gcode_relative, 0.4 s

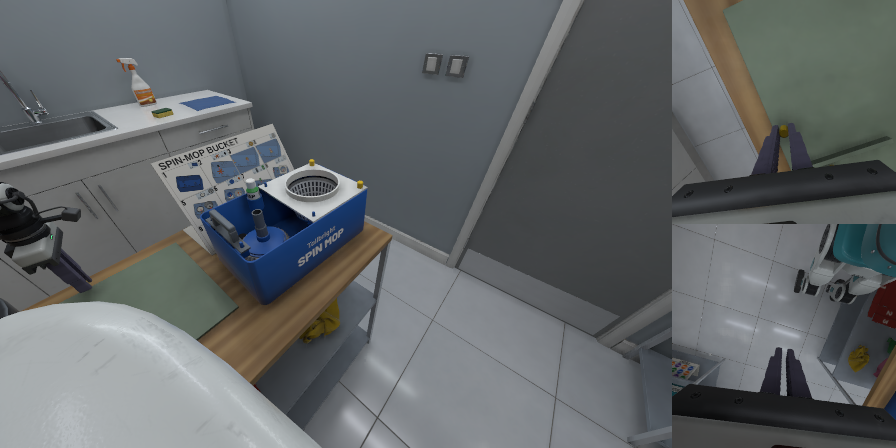R 361 -279 310, 0 1 -100, -7 100 1, 9. L 87 799 44, 0 0 -100, -31 -95 0, 16. Base. Head 34 40. Camera 140 48 565, 63 43 -65, 56 -83 0

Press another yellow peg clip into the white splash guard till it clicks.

T1 G91 G1 X0.0 Y0.0 Z0.0 A0.0 B0.0 C0.0 S9.3
T2 G91 G1 X49.8 Y-49.6 Z50.9 A0.0 B0.0 C0.0 S7.8
